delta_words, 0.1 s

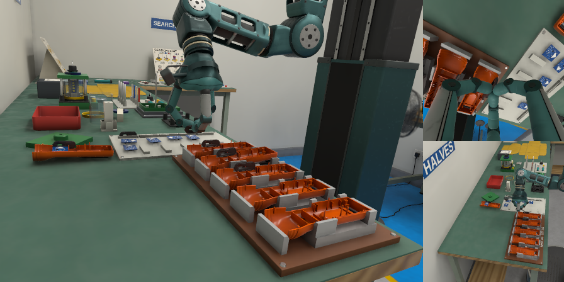R -26 155 625, -3 100 8, -41 -8 91, 2, tips 0 -11 136, 7 4 134, -7 4 134. Base. Camera 225, 2 27 96, 100 -8 0

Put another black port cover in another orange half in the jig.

R right 38 near 51 tipnear 1 close 2t500505497i496497496m505498497
